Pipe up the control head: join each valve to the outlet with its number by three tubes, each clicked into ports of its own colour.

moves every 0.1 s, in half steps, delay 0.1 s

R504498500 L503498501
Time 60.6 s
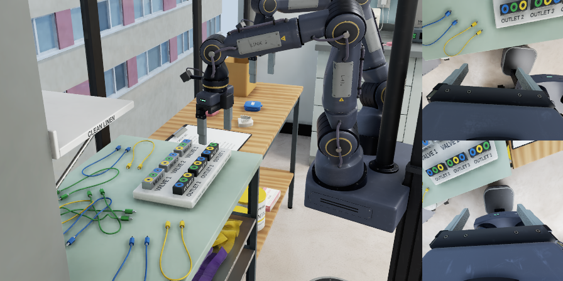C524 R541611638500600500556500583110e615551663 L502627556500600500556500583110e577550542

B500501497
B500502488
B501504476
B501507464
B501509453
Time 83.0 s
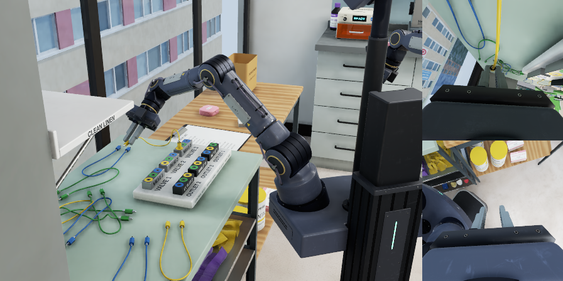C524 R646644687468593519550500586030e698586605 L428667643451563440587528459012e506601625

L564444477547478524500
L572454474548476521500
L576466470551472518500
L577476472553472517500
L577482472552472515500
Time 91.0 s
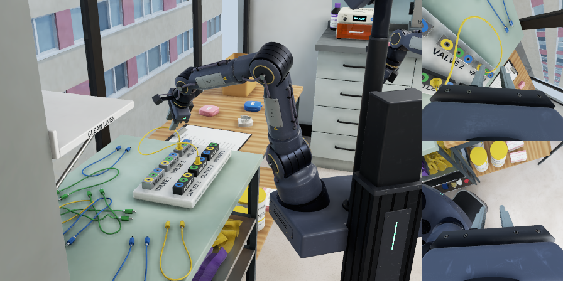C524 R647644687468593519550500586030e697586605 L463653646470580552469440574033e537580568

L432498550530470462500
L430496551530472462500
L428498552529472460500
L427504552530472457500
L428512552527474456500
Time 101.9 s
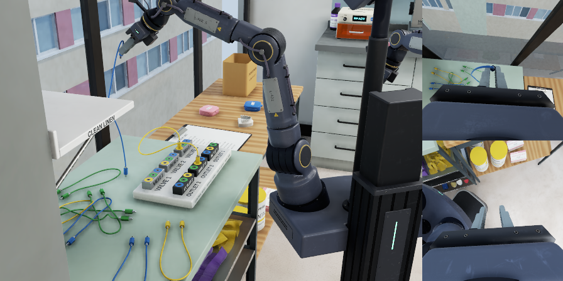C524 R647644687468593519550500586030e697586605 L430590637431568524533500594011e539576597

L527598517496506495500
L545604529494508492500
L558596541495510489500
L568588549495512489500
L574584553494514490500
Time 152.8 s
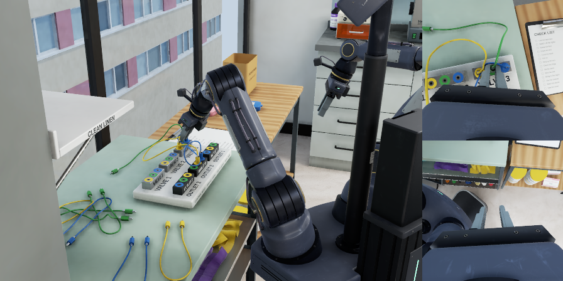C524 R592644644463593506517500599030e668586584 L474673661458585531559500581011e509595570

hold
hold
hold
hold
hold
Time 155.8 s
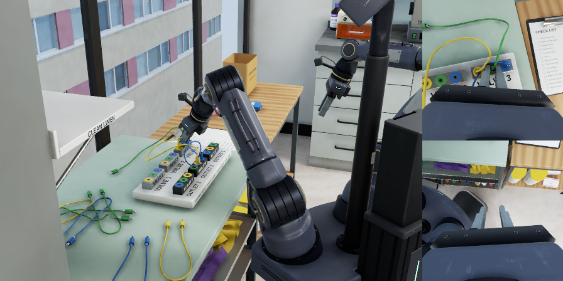C524 R592644643463593506517500599030e668586584 L474677661458585532559499580011e508596571

L501552491490500491500
L501558491
hold
hold
L499552492490500491500
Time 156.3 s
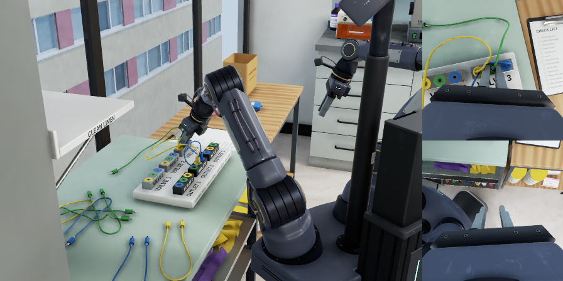C524 R592644643463593506517500598030e668586584 L474678661458585532560499580011e508597572

hold
hold
L500526494494500496500
L500504496497502499510
L501498497497502499507
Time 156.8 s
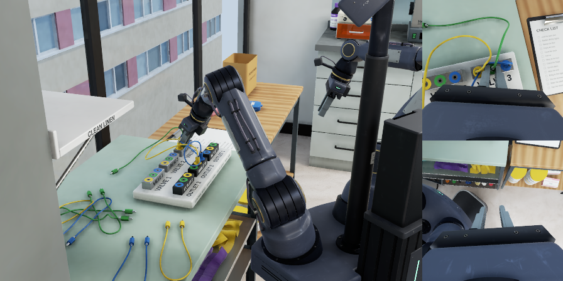C524 R592644644463593506517500598030e668586584 L474678661458585532560500580011e508597571

hold
hold
L500498496500500500500
hold
L497496499
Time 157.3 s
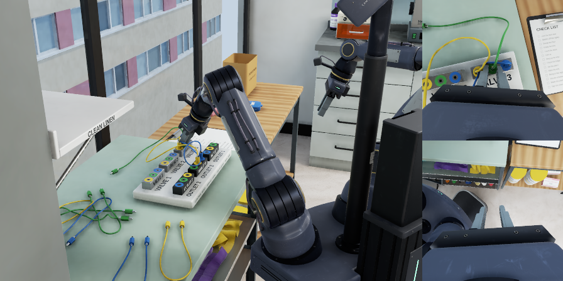C524 R592644644463593506517500599030e668586584 L474678661459586531561500579018e508596571

L493480503
L488464507
L492468506
L496488502
hold
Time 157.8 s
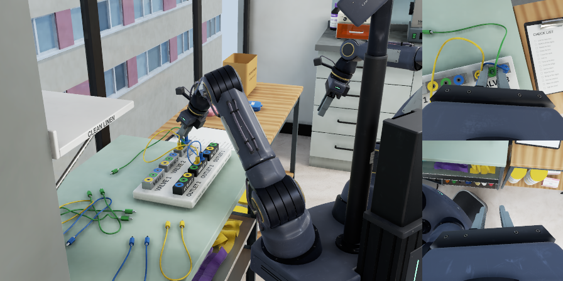C524 R592644644463593506517500599030e668586584 L473672662459586531561500580018e508596571

L499500498500500500482
hold
hold
hold
hold
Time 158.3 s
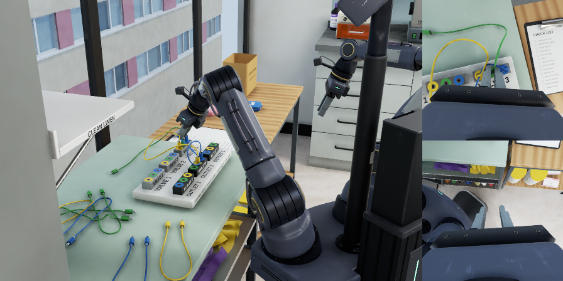C524 R592644644463593506517500599030e668586584 L473672662459586531561500580006e508596571

hold
hold
hold
hold
L499502498501502502500
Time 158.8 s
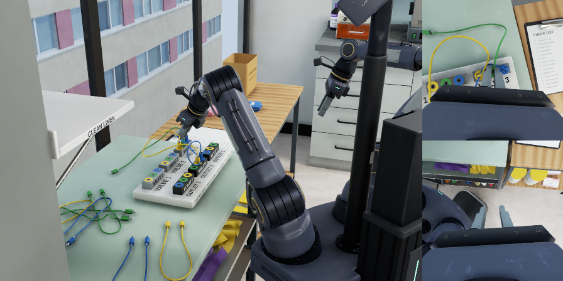C524 R592644644463593506517500599030e668586584 L473672662459586531561500580005e508596571

L499510498
L498518496499500498500
L500526496
L500532496497500497500
L500534496
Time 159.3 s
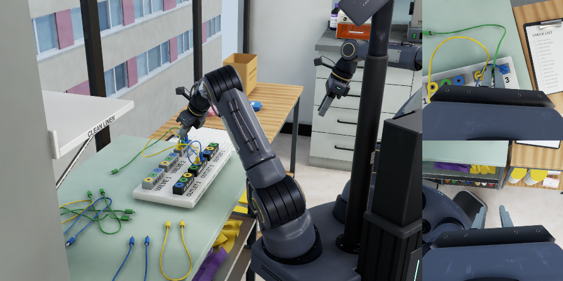C524 R592644643463593506517500599030e668586584 L473672662458585532561500579004e508596571

L500536496496500495500
hold
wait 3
L500544496493500494500
L500552494492500492500
L500556494
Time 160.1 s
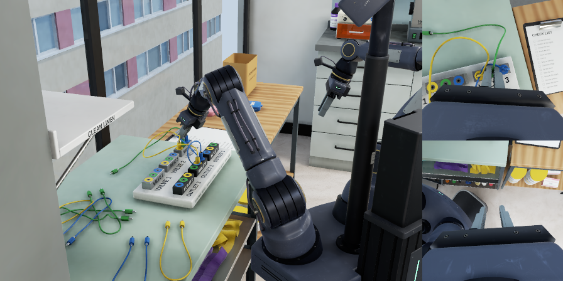C524 R592644643463593506517500599030e668586584 L473672662459585532561500579005e507596571

L500554494
hold
hold
L500538494494498496500
L498522496495498498500
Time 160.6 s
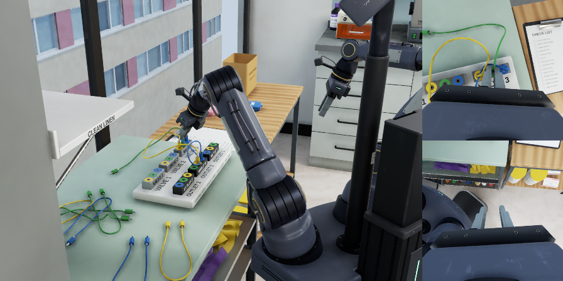C524 R592644643463593506517500599030e668586584 L473673662459585533561499579005e507597571

L498510496497500499500
L499500498
L499498498500500500500
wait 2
L499496498
hold
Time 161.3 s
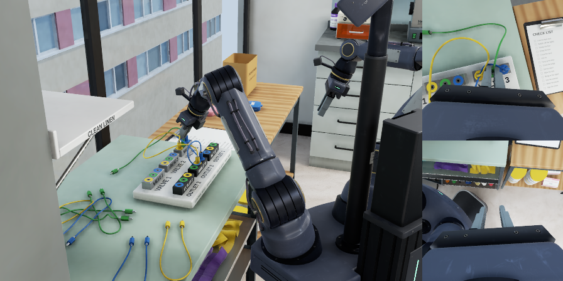C524 R592644644463593506517500598030e668586584 L473673662459585532561500579005e508596571

L499494498
hold
hold
L499492498
L499490498
L499488498
hold
hold
L501498497500500500500
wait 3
L501498497500500500516
hold
hold
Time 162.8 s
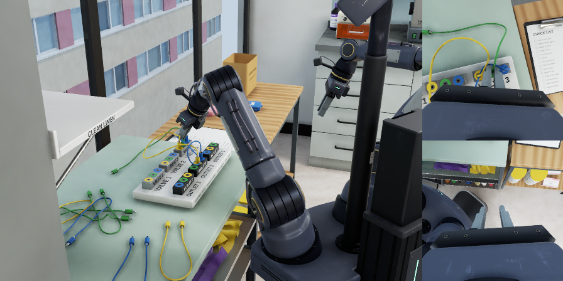C524 R592644644463593506517500599030e668586584 L473673662459586532561500579005e508596571

hold
hold
hold
L503492492
L513468484
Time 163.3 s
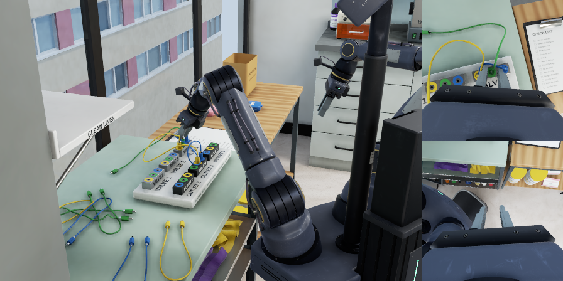C524 R592644644463593506517500598030e668586584 L473672662459586532561500579021e508596571

L524446475
L537434469501500502500
L542434465
L546436464
L545442462
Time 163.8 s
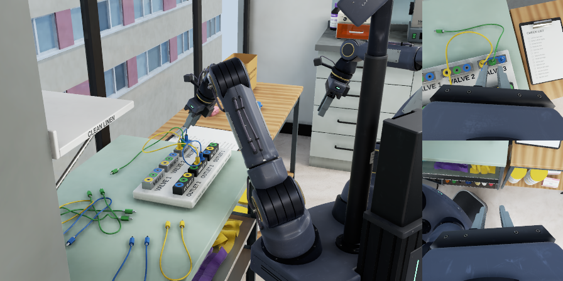C524 R592644644463593506517500599030e668586584 L481657655459585532561500579021e512589562

L541444457498500501500
L522452454494504502512
L484466457485510506500
L451478460476518510500
L430488467469524513500
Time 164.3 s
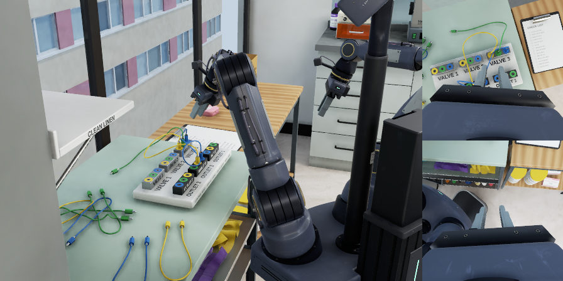C524 R592644644463593506517500599030e668586584 L485645644457586528565508575032e515583551

L423492471463528515500
L419496473459530515500
L420498475454532515500
L423498476453534513500
L425498477452536509500
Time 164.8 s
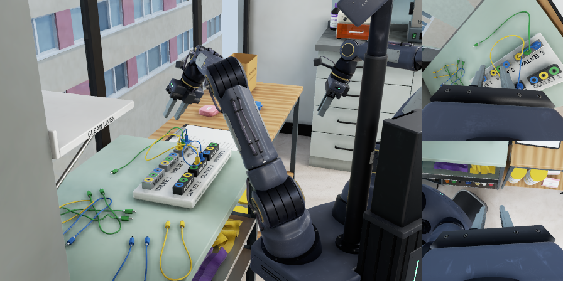C524 R592644644463593506517500598030e668586584 L464644637451587507580541545033e509587555

L428498478451534507500
L426500479450534506500
L431502479451534501500
L431504475448534500500
L431506475449532497500
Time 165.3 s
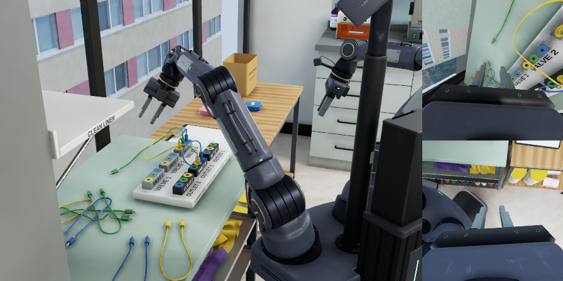C524 R592644644463593506517500598030e668586584 L444644632447583484585553494033e504596566

L433510474450530495500
L431516470449530493500
L432522466450530489500
L429530460449528487500
L433536459452526488500
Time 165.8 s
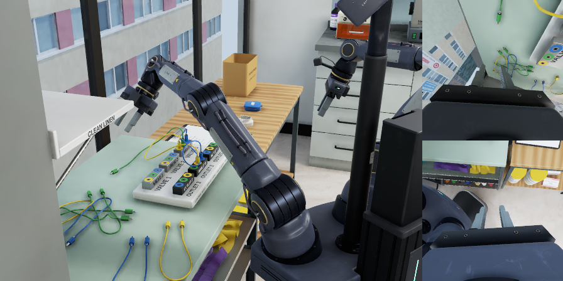C524 R592644644463593506517500598030e668586584 L424649624445574461580532449033e497611578

L436542455455524486500
L444540459463518485500
L455534465474512489500
L472524475484508494500
L488510486493504499500
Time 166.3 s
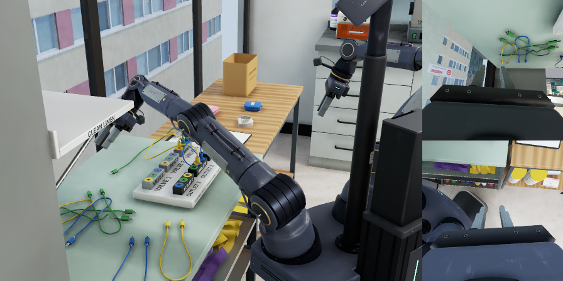C524 R591644644463593506517500598030e668586584 L409660613446565447571502430033e490627583

hold
hold
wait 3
L504498498
hold
hold
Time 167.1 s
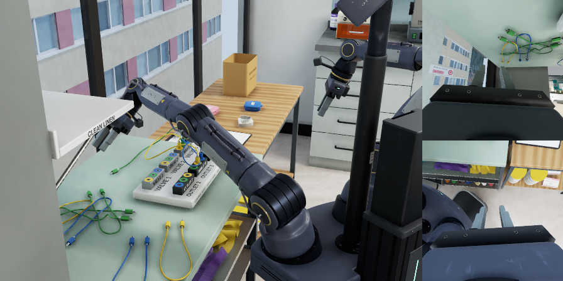C524 R592644644463593506517500598030e668586584 L409660613446564446571501429033e489627583

hold
B502498500
B508489500
B516475500
B523465500
